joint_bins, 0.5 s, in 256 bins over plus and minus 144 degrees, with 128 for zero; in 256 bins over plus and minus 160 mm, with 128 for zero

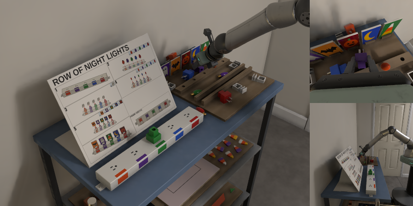R joints 9 52 -16 83 -29 11 55, 717 -297 904, 47 -44 -76, -68 -74 1, 35. Torso joints 539. Base. Camera 493 1015 1703, 24 -76 -61, -95 -30 0

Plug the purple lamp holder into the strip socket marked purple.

136 122 139 131 133 132 125 62 128 128 128 128
